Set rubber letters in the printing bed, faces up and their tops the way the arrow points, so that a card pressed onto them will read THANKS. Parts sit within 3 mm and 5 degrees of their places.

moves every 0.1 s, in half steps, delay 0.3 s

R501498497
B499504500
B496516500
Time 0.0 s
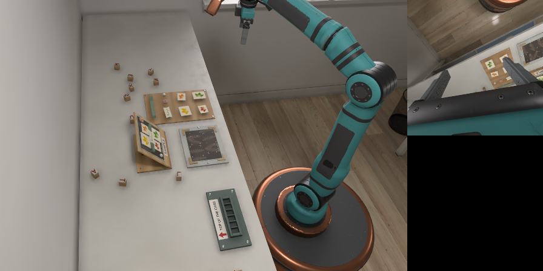C549 R554695559500600500496500400110

B492532500
R505494492 B488546500
B485555500
B484558500
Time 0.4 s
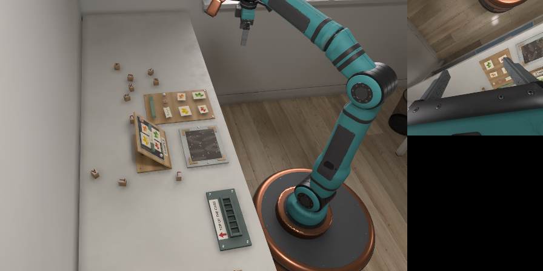C549 R554696556500600500496500400110

B485556500
B488547500
B491534500
B495518500
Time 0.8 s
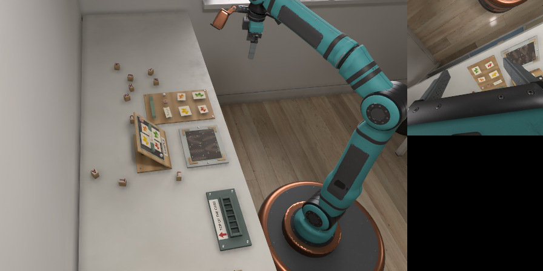C549 R560695533500600500496500400110

hold
hold
hold
hold
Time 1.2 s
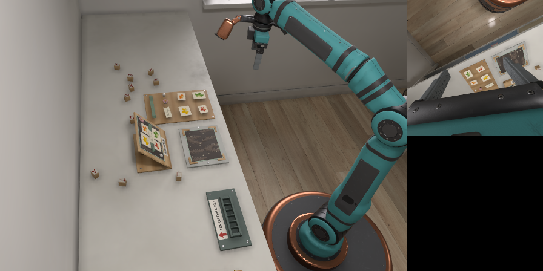C549 R562695520500600500496500400110

hold
hold
hold
R493502503501500502460
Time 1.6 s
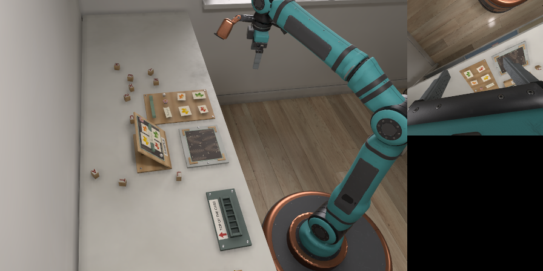C549 R562695521500600500496500400110

R480506508500500504460
R455516522501500508460
R431526533500500511460
R408536544501500514474
R393542550501500519500
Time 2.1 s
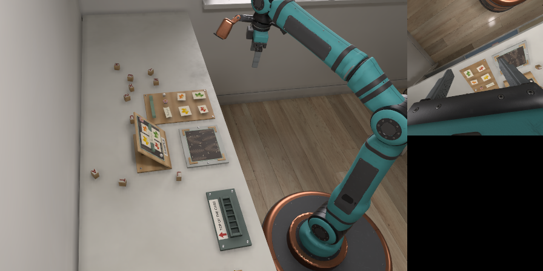C549 R561696522499600500496500400082

R386546553502502521500
R383546557502502521500
R383546557502502521500
R381546557502500521500
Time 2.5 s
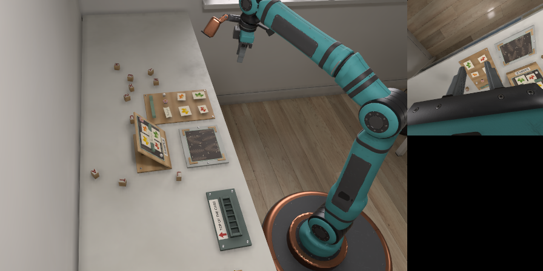C549 R547702528492600500496500400038

R381546557502500521500
R381544557502500521500
R381544557502500521500
R381544557502500523500
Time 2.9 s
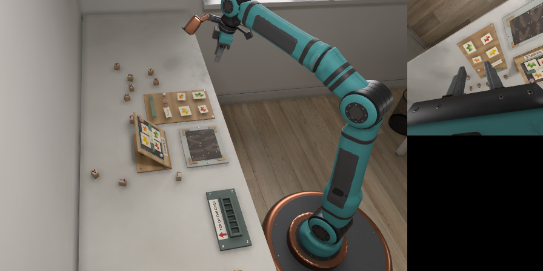C549 R526710538480598500495499400038

R381544557504502522500
R381544557504502522500
R383542557504502520500
R381542557502500521500
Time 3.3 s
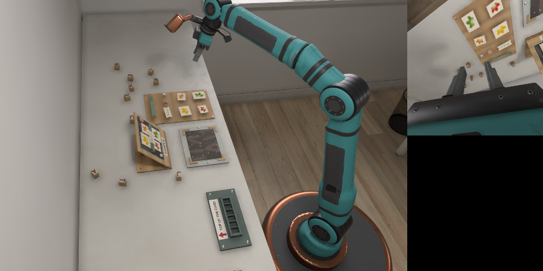C549 R505718548469595501495499400038

R381542557502500521500
R381542557502500521500
R381542557502500523500
R381540559502500523500
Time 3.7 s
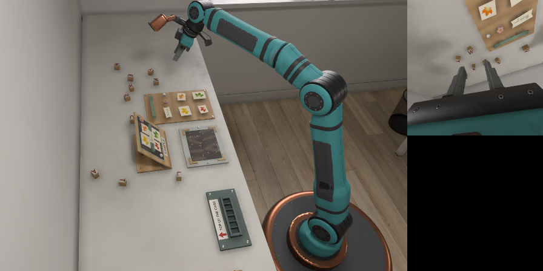C549 R484726558458591502494500400038

R381540559502502523500
R381538559502502521500
R381540557502502521500
R383540557502500521500
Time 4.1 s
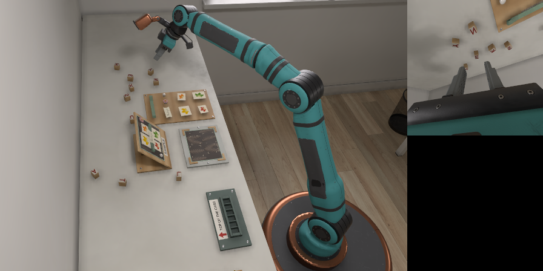C549 R463734568448585503495500400038

R384542556504500520500
R392540553504500520500
R404538546503502518500
R422532537502502516500
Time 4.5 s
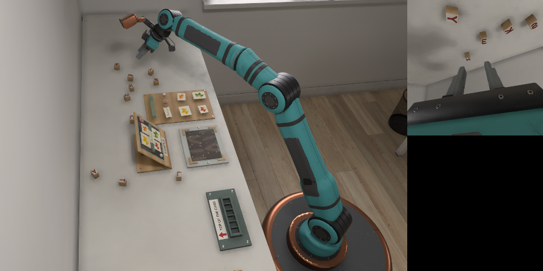C549 R442742578438579503494499400038

R446522526
R467514515501500508500
R486506508
hold
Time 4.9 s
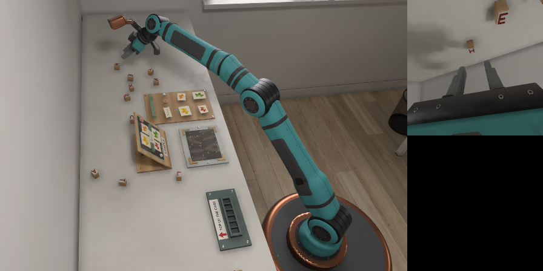C549 R425749587431572505493500400038

hold
hold
R501496497
hold
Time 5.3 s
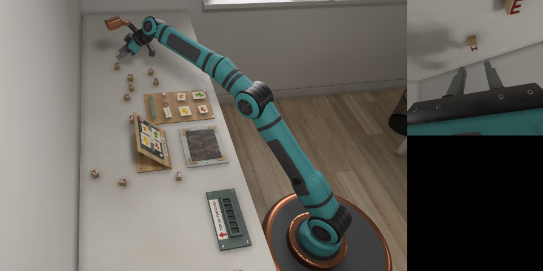C549 R420752589428569505493500400038

R497498497
R490506495
R483522494500502500500
R476542494
R477556496
R481558496500502500500
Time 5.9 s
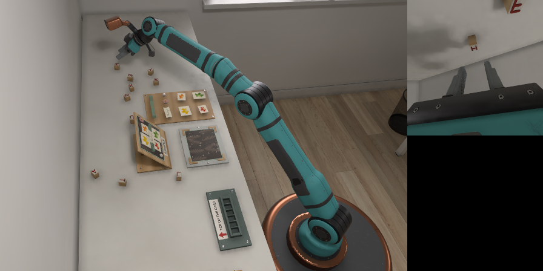C549 R419752589428569505493500400038

R490548497
R497532497
R499516498
hold
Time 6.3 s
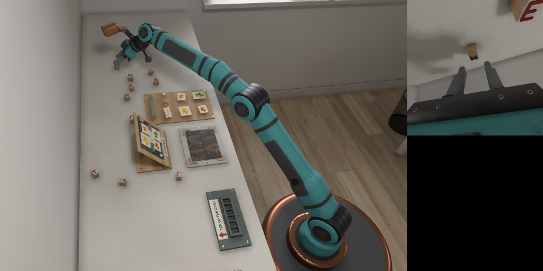C549 R415761588428570506492500400038

hold
hold
hold
hold
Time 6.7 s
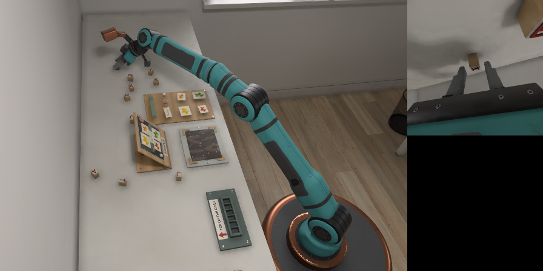C549 R414766588428570506492500400038

R503494497
hold
R505492496
R503494497
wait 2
R501496497500500500462
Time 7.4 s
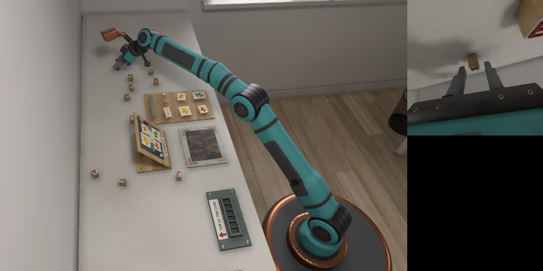C549 R415766588428570506491500400038

hold
hold
hold
hold
R503486497
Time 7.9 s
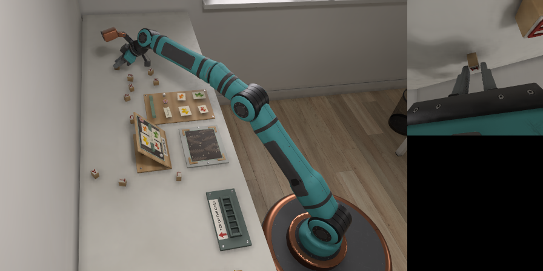C549 R415765588428570506491500400017

R503474497
R507452491
R514430482
R530420456503498501500
R550420429501496502500
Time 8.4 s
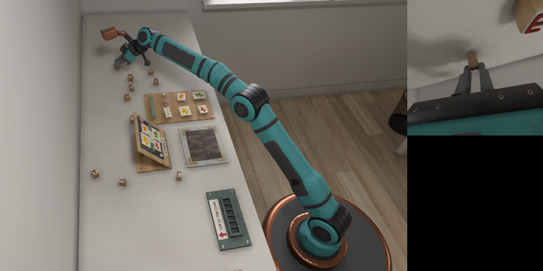C549 R415763588428570506491499400017

R565436404500494500500
R576448391500494500500
R580462385499494498500
R581470383
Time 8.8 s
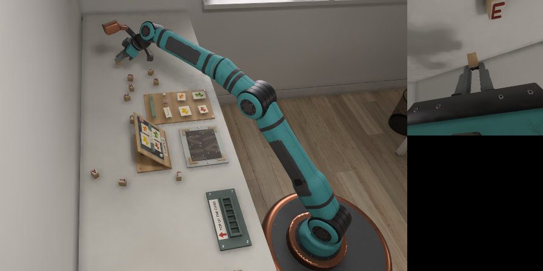C549 R420751580428569505493500400017

R581474383499494498500
R580476381499494498500
R582478380500494500500
R582480380500494500500
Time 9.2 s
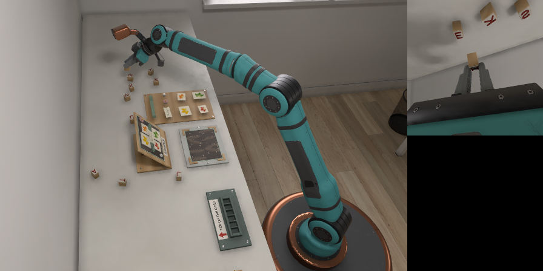C549 R433745561428569503496500400017

R582482380500494500500
R582486380499494498500
R580488381499494498500
R582488380499494498500
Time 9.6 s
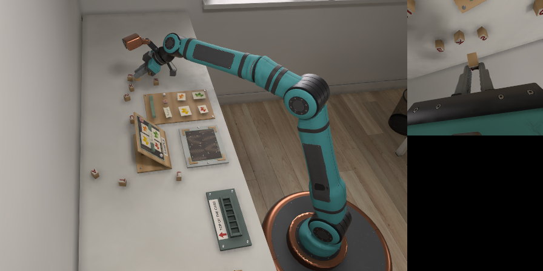C549 R447742541427569501499500400017

R582490380499494498500
R582492380499494498500
R582494380499494498500
R582494380500494500500
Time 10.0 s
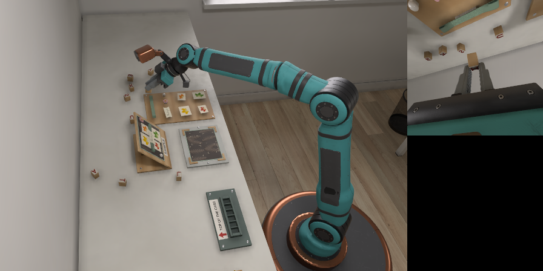C549 R460741523428569499502500400017

R582494380500494500500
R582496380500494500500
R580496381499492498500
R580498381
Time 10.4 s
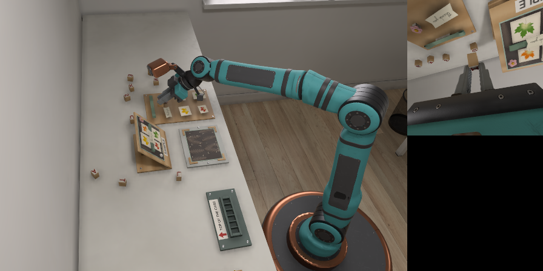C549 R475740500428569496506501400017

R580500381497494499500
R582502380498494501500
R582502380500492500500
R582502380
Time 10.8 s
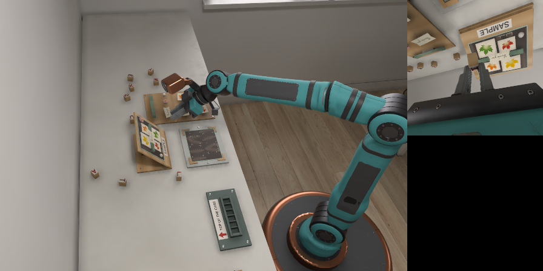C549 R489740480428570494509500400017

R582502380499494498500
R582504380499494498500
R583506382500494500500
R581508383500494500500
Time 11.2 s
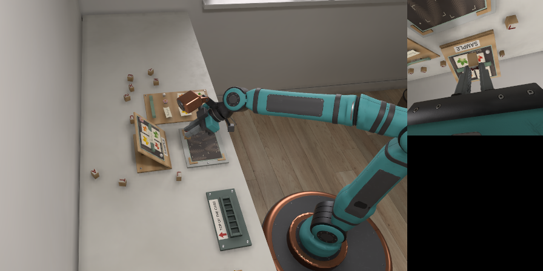C549 R503740460429569491512501401017

R581508383498494501500
R581508383497492499500
R581512383
R581514383500494500500
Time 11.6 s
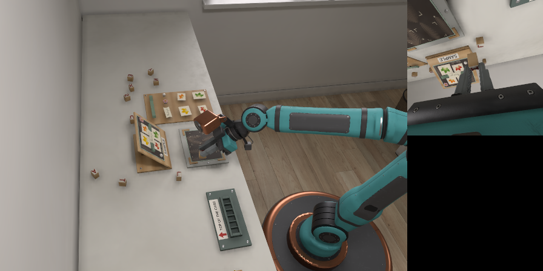C549 R517742440429569490515501401017

R579520388500494500500
R574522394500494500500
R560532412497494499500
R546540435
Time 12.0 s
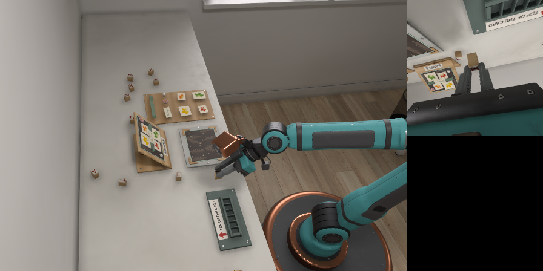C549 R531744420429570487519501402017

R528542461
R514534482
R504522494
hold
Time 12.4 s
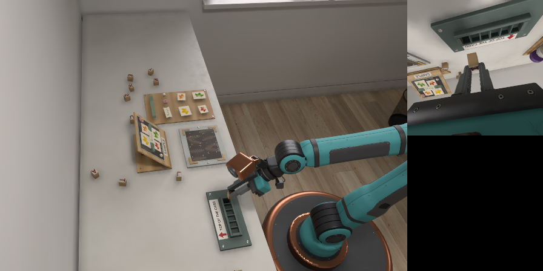C549 R541750406430570485521500402017

hold
hold
hold
hold
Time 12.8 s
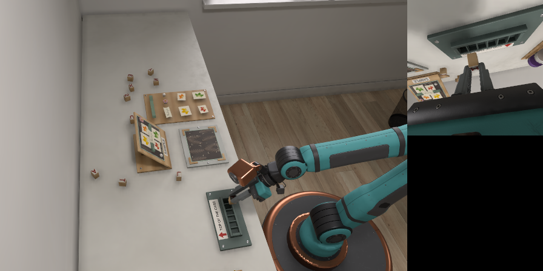C549 R542754404430570484522500402017

hold
R501500502
hold
hold
R500500500
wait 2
R500498500
R497498497
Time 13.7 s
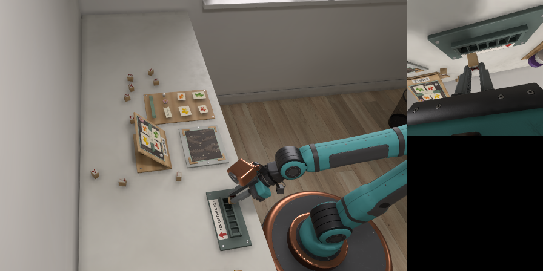C549 R542754404430570484522500402017

R492498495
R489500494
R489502494500502500500
R494504496
R497508497
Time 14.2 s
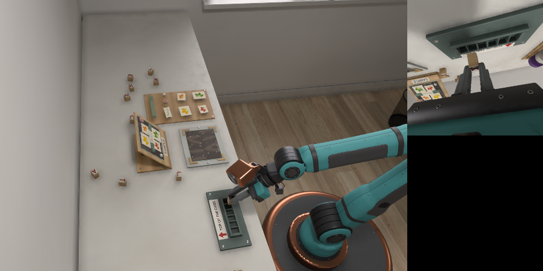C549 R541755404430570484522500402017

R500512500
R502514499
R503514501
R502512499
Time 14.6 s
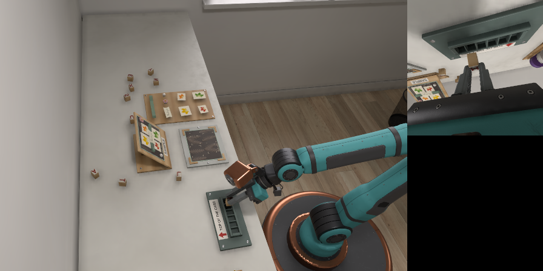C549 R540756403430570485521500402017

R500512500
R500512500
R500512500
R502512499
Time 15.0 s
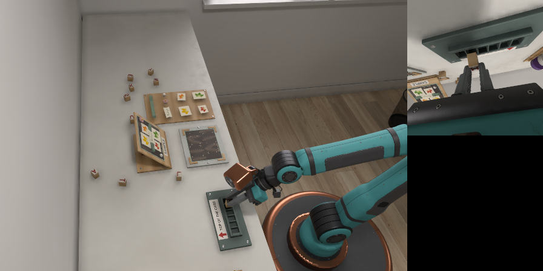C549 R540758403430570485521500402017

R502512499
R503514501
R503512501
R503508501
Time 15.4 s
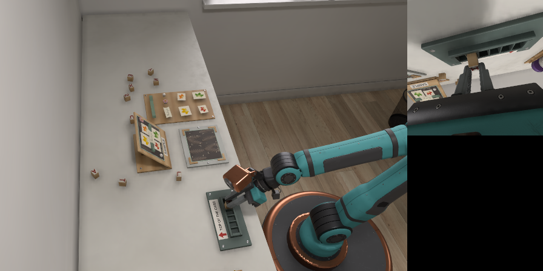C549 R540761403430570485521500402017

hold
hold
hold
R502498499500500500521
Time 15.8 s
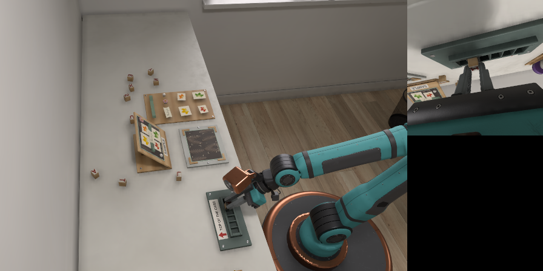C549 R540763403430570485521500402017

hold
hold
hold
R503494501
R503482501
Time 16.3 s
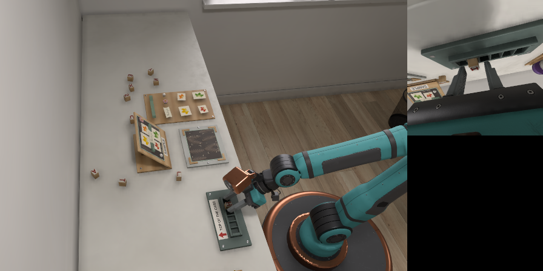C549 R540763403430570485521500402038

R498466507
R491446521
R481440544
R467442575
R455452599
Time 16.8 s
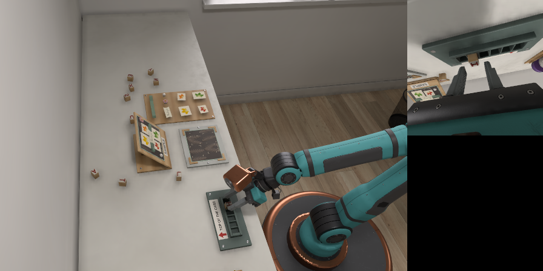C549 R540760404430570485521500402038

R447462617
R445470622503498501500
R444478627
R444480627
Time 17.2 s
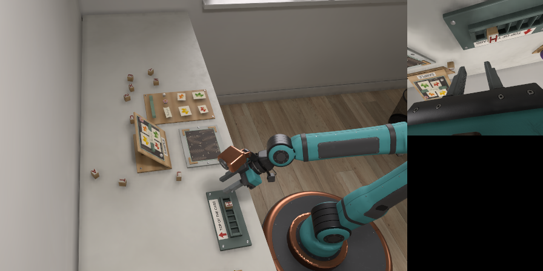C549 R534750416430570484521499402038

R444484627500500500500
R444486627
R444488627
R445488629
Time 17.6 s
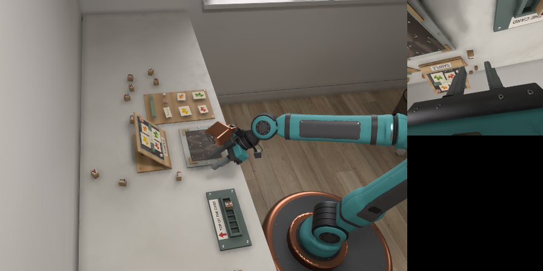C549 R524746438430570484522500403038

R444490627
R444492627
R444494625503498501500
R446496626
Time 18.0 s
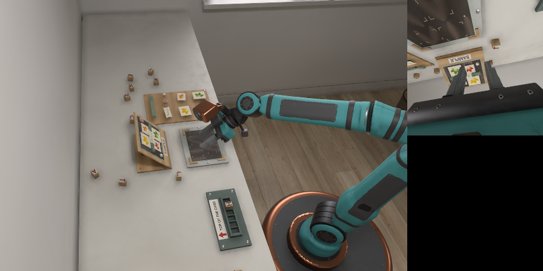C549 R515745457430570484523500403038

R446496626
R446496626500500500500
R444498625
R444498625
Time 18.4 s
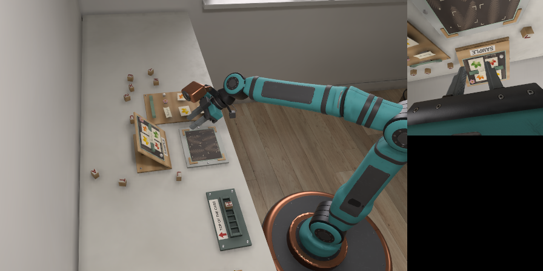C549 R504744481430570483524500403038

R445500624
R445500624
R445500622501498502500
R444502625
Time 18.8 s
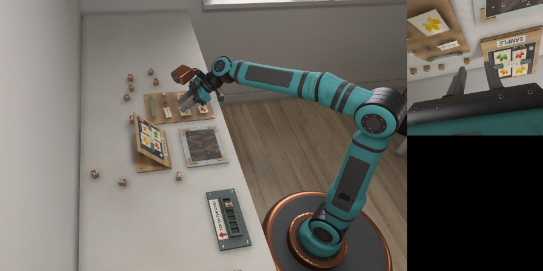C549 R493744503431570483524500403038

R445504624
R445506624
R445508622502500499500
R445510622
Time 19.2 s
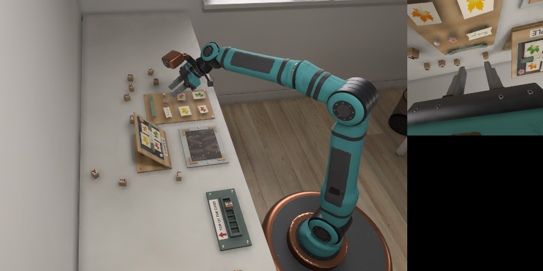C549 R483745525431570482525499403038

R446516620
R452520609501500502500
R461522593
R469520570
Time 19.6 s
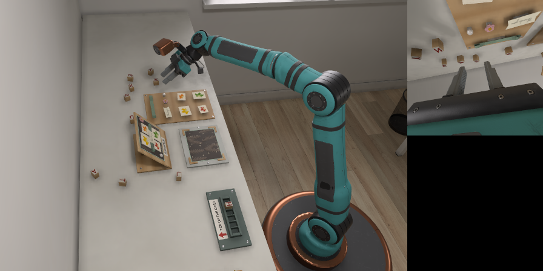C549 R473747546431570482525500403038

R480516547
R489510526
R496504512
R501498502
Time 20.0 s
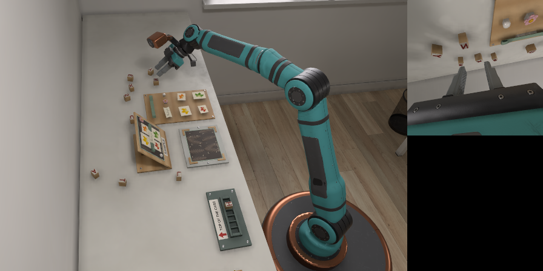C549 R466751562431570482525500403038

hold
hold
hold
hold
R501494497
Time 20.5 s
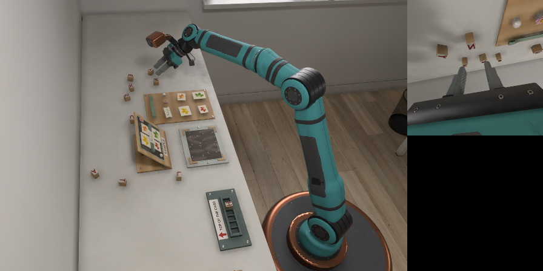C549 R465752564431570482525500403038

R503494497500498500500
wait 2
R501496497
hold
R501498497
R499504498500502500500
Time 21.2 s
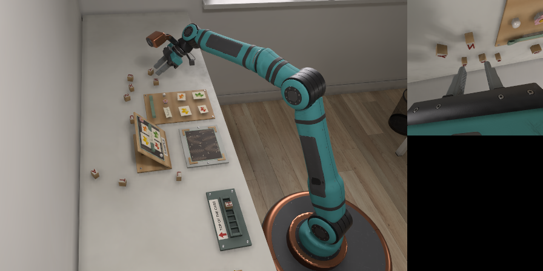C549 R465752564431570481526500403038

R499516498
R495534498500506500500
R494550496500506500500
R492554497500506500500
R494550496
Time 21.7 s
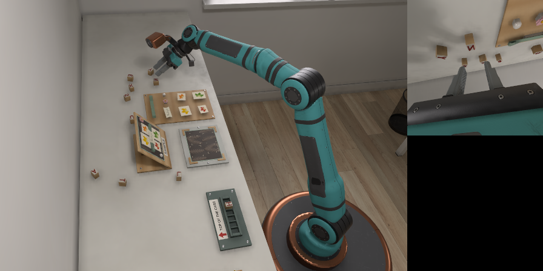C549 R465753564431570482525500403038

R497536497
R499524496503502501500
hold
R501502497
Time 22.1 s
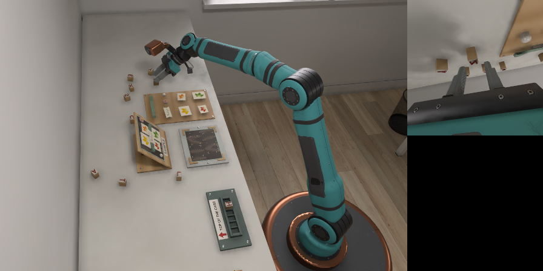C549 R463763564430570484522500403038

R502498499500500500500
hold
R501496497
hold
